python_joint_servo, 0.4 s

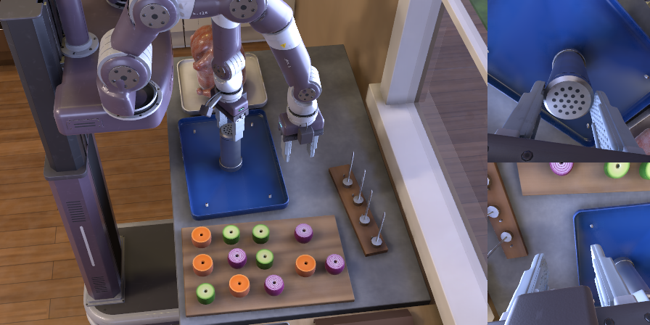R joints 3 28 47 83 0 23 79, 434 -207 1013, 0 0 -100, -99 -14 0, 52. L joints -47 47 28 103 2 1 78, 284 -47 946, 0 -1 -100, -55 83 -1, 54. Torso joints 902. Base. Camera 182 -1234 2195, 8 65 -76, 99 -12 0
right.servo_j([0.048, 0.489, 0.813, 1.445, 0.006, 0.394, 1.378])
right.gripper.move(0.052)
left.servo_j([-0.812, 0.822, 0.493, 1.797, 0.034, 0.021, 1.364])
left.gripper.move(0.054)
torso.move(0.902)
base.move(0.000, 0.000, 0.000)

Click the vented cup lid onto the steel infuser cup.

right.servo_j([0.049, 0.491, 0.811, 1.443, 0.007, 0.397, 1.377])
left.servo_j([-0.813, 0.848, 0.496, 1.774, 0.042, 0.015, 1.357])
left.gripper.move(0.044)
